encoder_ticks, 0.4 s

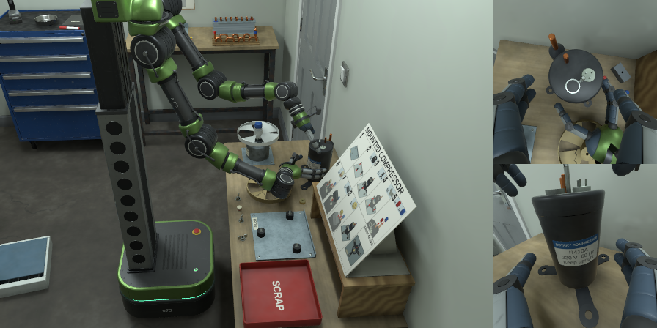R joints 17 17 53 83 -88 -14, 662 -180 913, 83 53 -17, 54 -84 0, 120, tips 0 -69 145, 12 68 146, -12 68 146. L joints -33 31 75 20 -61 112, 671 -153 1012, 50 2 -87, 4 -100 0, 120, tips 0 69 146, 12 -68 147, -12 -68 147. Torso joints 711. Base. Camera 271 -1675 2017, 7 81 -59, 100 -8 1
2247,2240,2651,2989,1049,1892,120,0,-69,145,12,68,146,-12,68,146,1673,2400,2899,2276,1350,3321,120,0,69,146,12,-68,147,-12,-68,147,711,0,0,2048

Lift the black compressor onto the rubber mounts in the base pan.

2201,2332,2493,3012,1098,1830,119,0,-69,145,12,68,146,-12,68,146,1688,2428,2777,2316,1435,3256,120,0,69,146,12,-68,147,-12,-68,147,711,0,0,2048
